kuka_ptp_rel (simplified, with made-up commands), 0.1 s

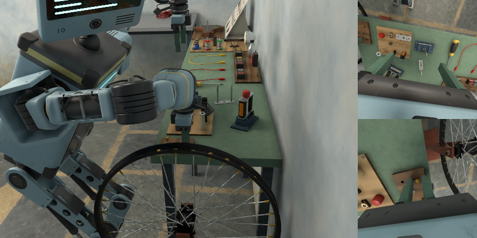R joints 137 20 -108 108 -80 74 81, 447 -45 855, -1 0 -100, 6 -100 0, 22. L joints 18 130 42 116 134 -90 46, 381 287 1100, 0 0 -100, 0 100 0, 110. Torso joints 336. Base. Camera 635 -995 1462, -19 86 -47, 98 19 -5

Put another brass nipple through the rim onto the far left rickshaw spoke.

R: GRIP(0.0)
